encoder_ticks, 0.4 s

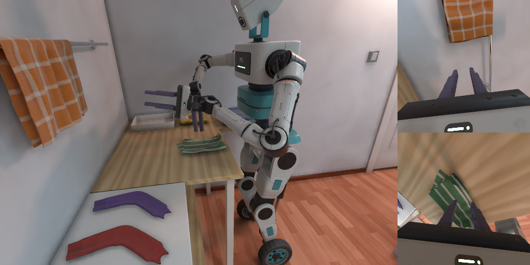R joints 85 60 -114 123 82 -44 -70, 351 -142 848, 3 43 -90, -75 -59 -31, 43. L joints 29 38 -49 122 -39 -49 -16, 593 131 1128, 97 -18 17, -18 0 98, 37. Torso joints 398. Base. Camera 518 985 1322, -13 -91 -40, -98 17 -6
3013,2731,752,3450,2985,1545,1250,43,2380,2481,1494,3436,1601,1493,1866,37,398,0,0,2048

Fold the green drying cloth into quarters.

3060,2654,729,3418,2971,1495,1164,43,2383,2481,1494,3437,1606,1491,1863,37,397,0,0,2048
